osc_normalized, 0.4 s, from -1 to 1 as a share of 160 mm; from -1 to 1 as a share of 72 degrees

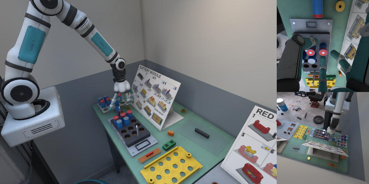R 509 62 131, 0 -1 -100, 63 -78 1, 42, tips 0 -30 147, 113 -37 129, 17 23 147, -17 23 148, -113 -37 129. Base. Camera 234 -721 656, 38 78 -49, 87 -48 -10

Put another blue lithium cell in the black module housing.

[-0.020, 0.526, -0.102, 0.003, 0.003, 0.023, 0.42, 0.000, 0.000, 0.000, 0.000, 0.000, 0.000, 0.000, 0.000, 0.000, 0.000, 0.000, 0.000, 0.000, 0.000, 0.000, 0.000, 0.000, 0.000]
